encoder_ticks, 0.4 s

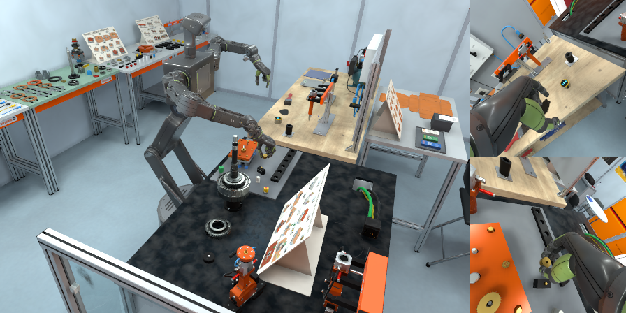R joints 99 49 -120 92 96 -30 0, 547 -204 937, -1 -1 -100, 75 66 -1, 16, tips 15 30 124, 25 61 126, 6 62 125, -10 43 56, -22 41 51. L joints 82 113 -76 134 89 -57 14, 317 398 1066, 0 0 -100, -99 17 0, 34, tips 15 -13 124, 15 -80 125, 6 -43 74, -10 -40 66, -21 -39 60. Torso joints 467. Base. Camera 940 -1587 1834, -31 78 -54, 92 39 3
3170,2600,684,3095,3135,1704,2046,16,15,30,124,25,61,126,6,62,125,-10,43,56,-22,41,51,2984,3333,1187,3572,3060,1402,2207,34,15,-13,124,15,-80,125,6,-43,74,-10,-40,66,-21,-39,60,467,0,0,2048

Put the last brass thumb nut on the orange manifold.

3072,2590,861,2973,3444,1472,1428,1,17,48,118,22,52,122,5,53,121,-10,44,55,-21,41,51,2983,3334,1184,3572,3057,1404,2207,34,16,-13,124,16,-80,125,6,-44,75,-10,-40,66,-21,-39,59,468,0,0,2048
